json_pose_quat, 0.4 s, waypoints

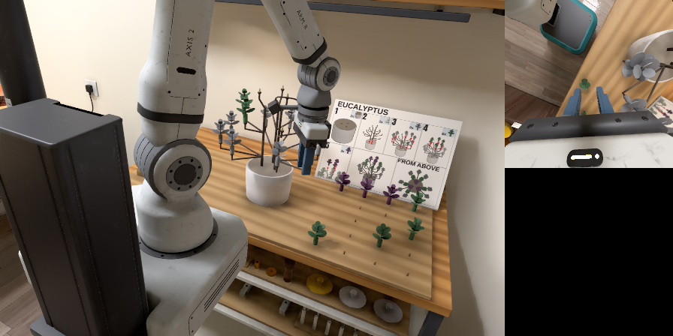R 337 -169 1092, 0 1 -100, 83 56 0, 29. Base. Camera -368 -353 1466, 80 36 -48, 44 -90 5
{"arm": {"position": [0.337, -0.169, 1.092], "rotation": [0.005, -0.468, -0.884, -0.003], "gripper": 0.029}, "base": [0.000, 0.000, 0.000]}

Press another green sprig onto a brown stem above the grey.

{"arm": {"position": [0.351, -0.226, 0.958], "rotation": [0.002, -0.462, -0.887, 0.000]}}
